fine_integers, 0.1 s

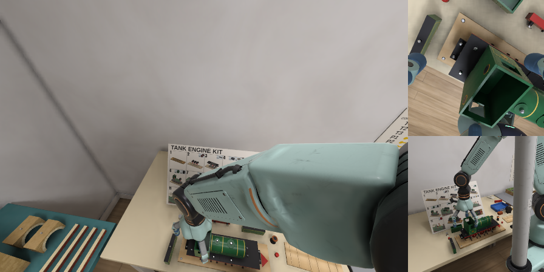R 232 276 140, -1 0 -100, 2 -100 0, 115, tips 0 -66 147, 57 33 147, -57 33 147. Base. Camera 58 224 716, 77 12 -63, 16 -99 0
23201,27634,13960,31408,364,-189,11501,0,-6570,14671,5675,3252,14669,-5665,3268,14654,0,0,0

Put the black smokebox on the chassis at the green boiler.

23282,27443,14310,31409,296,-189,11009,0,-6001,14655,5173,2958,14670,-5166,2976,14650,4,-3,0
